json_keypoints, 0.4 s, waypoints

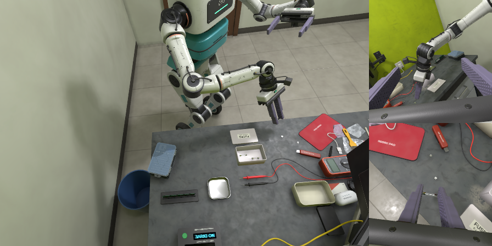R 609 -163 77, 53 -6 -85, -12 -99 0, 31. L 432 95 318, 7 -100 -7, -97 -5 -22, 128. Camera 689 -803 861, -43 37 -82, 74 66 -9
{"right": {"points": [546.0, -155.4, 179.1, 612.5, -137.7, 77.4, 606.1, -188.5, 77.3]}, "left": {"points": [423.2, 214.0, 326.6, 359.6, 90.5, 302.2, 503.9, 98.6, 334.3]}}

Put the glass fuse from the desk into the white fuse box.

{"right": {"points": [554.1, -257.5, 190.4, 619.6, -271.7, 88.0, 593.9, -311.4, 88.1]}, "left": {"points": [423.2, 213.7, 326.6, 359.7, 90.3, 302.2, 504.0, 98.4, 334.2]}}
